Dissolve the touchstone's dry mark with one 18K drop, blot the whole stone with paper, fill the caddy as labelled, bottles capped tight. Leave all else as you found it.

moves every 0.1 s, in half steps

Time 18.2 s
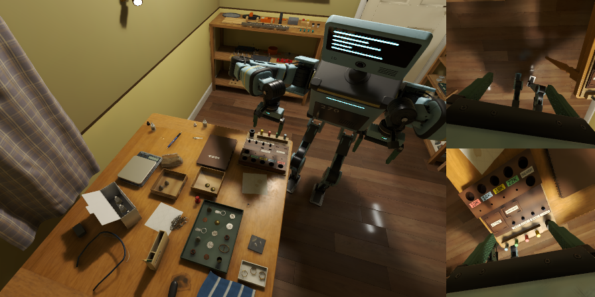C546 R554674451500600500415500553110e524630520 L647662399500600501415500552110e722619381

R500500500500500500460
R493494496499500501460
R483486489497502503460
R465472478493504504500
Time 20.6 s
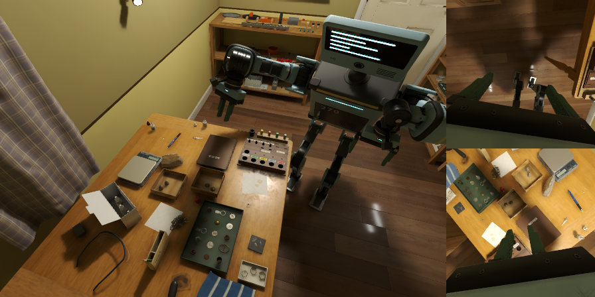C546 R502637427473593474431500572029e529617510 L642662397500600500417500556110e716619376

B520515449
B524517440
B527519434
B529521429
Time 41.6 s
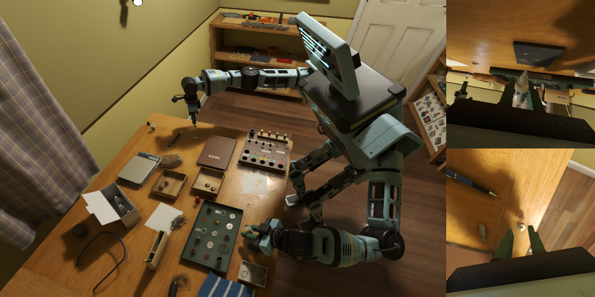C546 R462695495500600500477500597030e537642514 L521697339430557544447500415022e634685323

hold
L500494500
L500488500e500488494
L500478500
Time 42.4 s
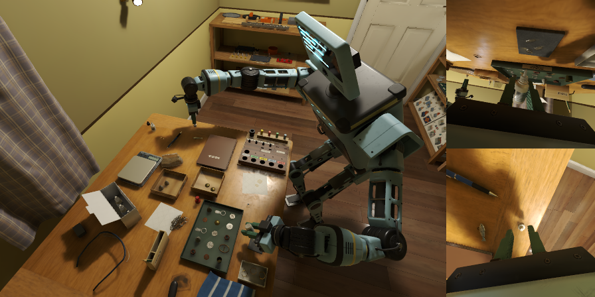C546 R462695495500600500477500597030e537642514 L521692339431557544447500415022e634682321

hold
L500486503499502501500
L500472508494506503500
L499460527481516512500
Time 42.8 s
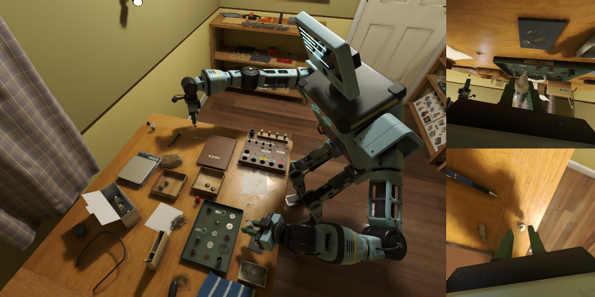C546 R462695495500600500477500597030e537642514 L521688341431557544444495417022e633681321

L500456547468526519500
L499456562457536525500
L499462571448542531500
L499466576447546535500
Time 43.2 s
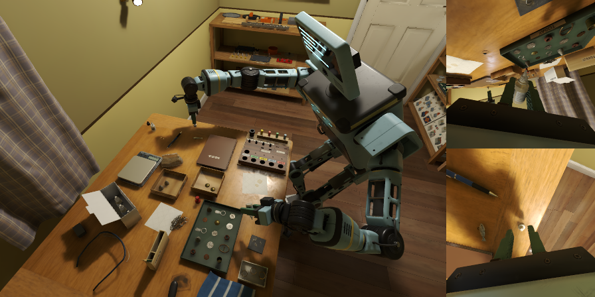C546 R462695495500600500477500597030e537642514 L521679355431558543429457443022e630679321

L499468576447546535500
L498470575450544538500
L498476575454542542500
L498480575455544548500
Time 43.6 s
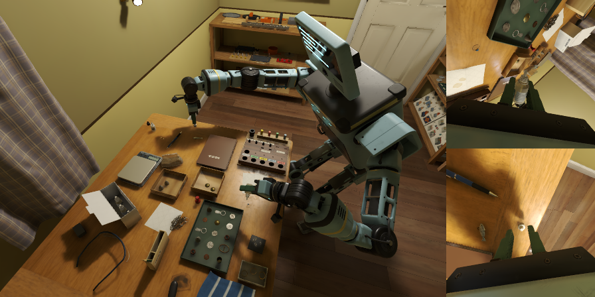C546 R462695495500600500477500597030e537642514 L521673369428553545434426483022e626680323

L498484572456542549500
L498484575458540551500
L498484575458538553500
L498484575456536555500e488510510
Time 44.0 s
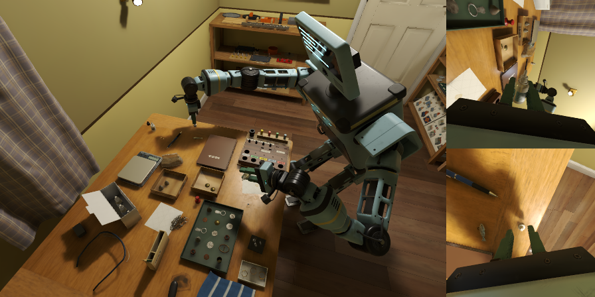C546 R462695495500600500477500597030e537642514 L521669387424538553475408530022e623684326

L498484575455532556500
L499482574453530558500
L499484574453528558500
L499484574453524558500
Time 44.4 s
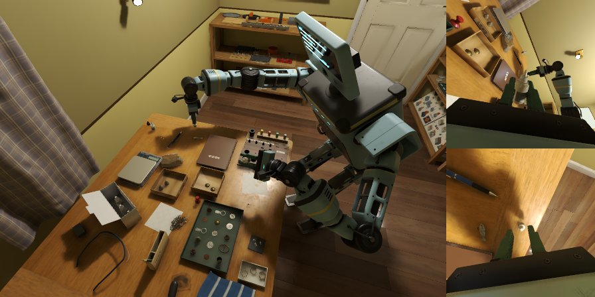C546 R462695495500600500477500597030e537642514 L521666403422524558522424561022e620686329

L498486575455520559500
L499486574454518561500
L501488572454516561500
L500488569455514559500
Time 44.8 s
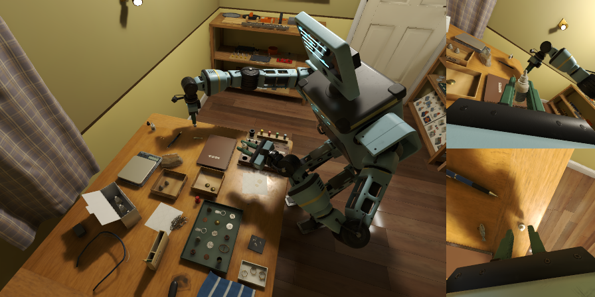C546 R462695495500600500477500597030e537642514 L521663417422511562554461574022e614689334

L500488566459510555500
L500490550470506540500
L499494533481504526500
L500498514490502513500
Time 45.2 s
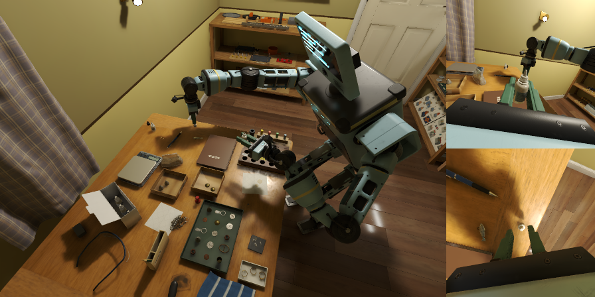C546 R462695495500600500477500597030e537642514 L521661429424500565565499576022e609691339

hold
hold
hold
R500502500
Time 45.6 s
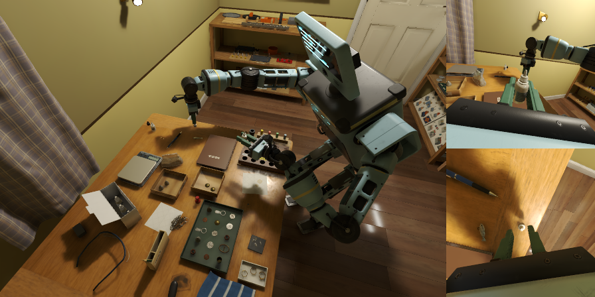C546 R462695495500600500477500597030e537642514 L521661429424500565565500576022e609691339

R501504501
R501508501
R501510501
R501510501
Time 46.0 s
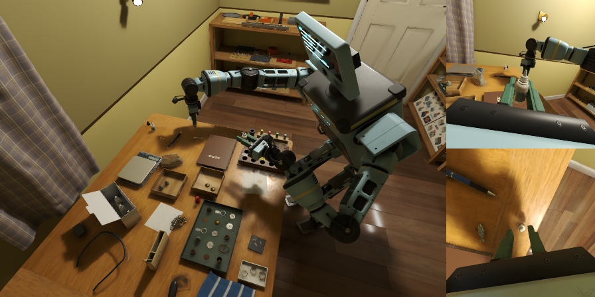C546 R463697495500600500477500597030e537643516 L521661429424500565565500576022e609691339

R502510504
R500510503
R500510500
R501510499
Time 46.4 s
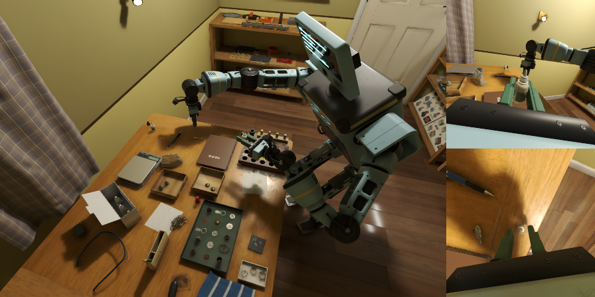C546 R463699496500600500477500597030e537644517 L521661429424500565565500576022e609691339

R500510500
R499510501
R500512500
R501512499
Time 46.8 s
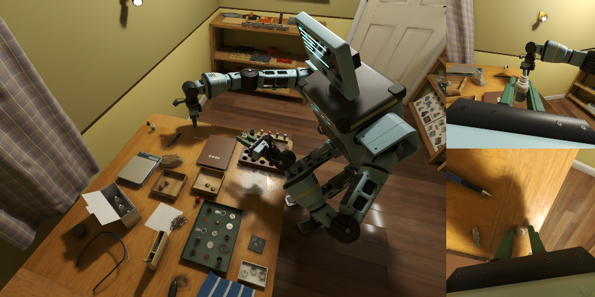C546 R463701496500600500477500597030e537646517 L521661429424500565565500576022e609691339

R500510500
R500510500
R500510500
R500510500
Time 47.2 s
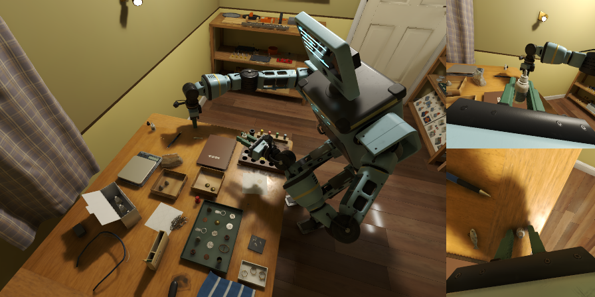C546 R463703496500600500477500597030e537647517 L521661429424500565565500576022e609691339

R500508500
R500508500
R500506500
R500500500
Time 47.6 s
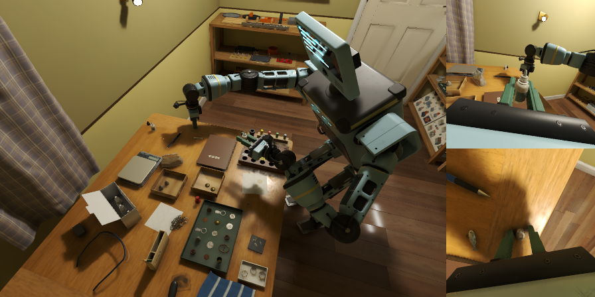C546 R463705496500600500477500597030e537647517 L521661429424500565565500576022e609691339

hold
hold
hold
hold
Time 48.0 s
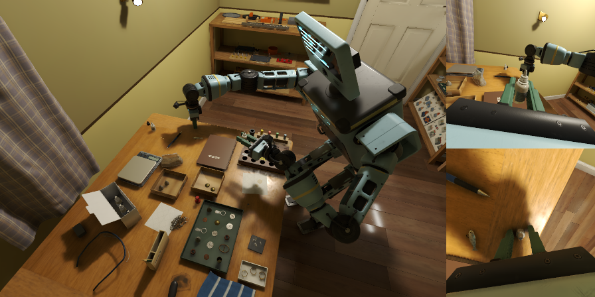C546 R463705496500600500477500597030e537647517 L521661429424500565565500576022e609691339

hold
R500500500500500500481
hold
R501498501
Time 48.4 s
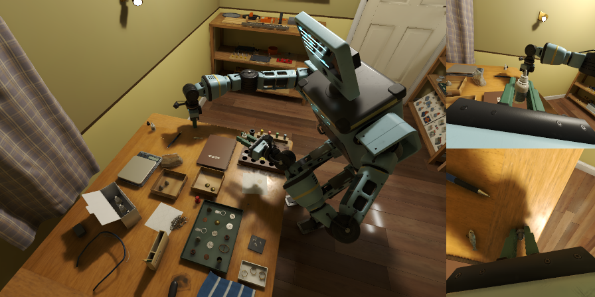C546 R463705496500600500477500597016e537647517 L521661429424500565565500576022e609691339

R501496501
R501496501
R501498499500500500495
R500498500
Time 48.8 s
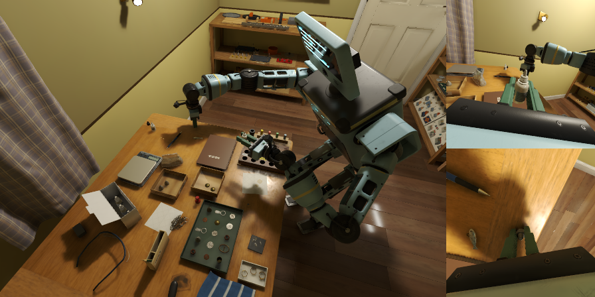C546 R463704496500600500477500597015e537647518 L521661429424500565565500576022e609691339

R501488499
R503476497
R507458493500498500500
R512442484500494500500
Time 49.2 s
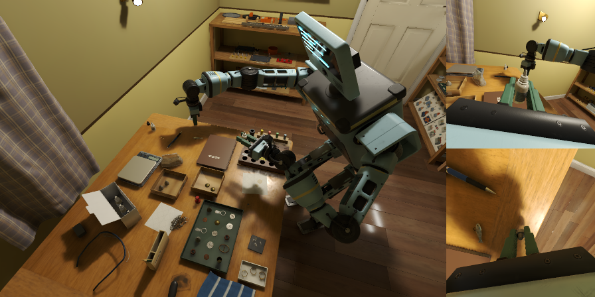C546 R464699495500600500476500597015e537645520 L521661429424500565565500576022e609691339

R520430473500492500500
R530426462500490500500
R545430446500484500500
R558436431500480497500e506464511
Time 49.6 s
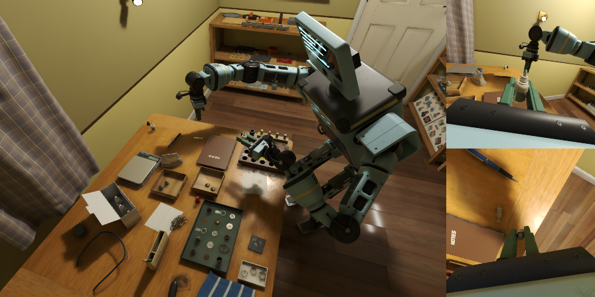C546 R472682485499600500466500594015e537638524 L521661429424500565565500576022e609691339

R566438419500478497500 Le500500500
R571438413501476499500e505470489
R571434410500476500500e504470479
R571446416499478499500
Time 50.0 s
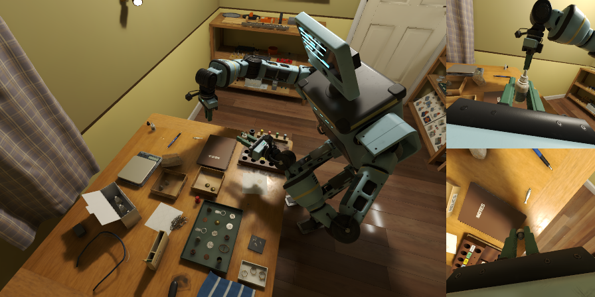C546 R487668466499600500450499587015e538630522 L521661429424500565565500576022e609691339

R570440412499476499500
R571442413501476499500
R571440413500478500500 L499500499
R571442413499478499500e513462440
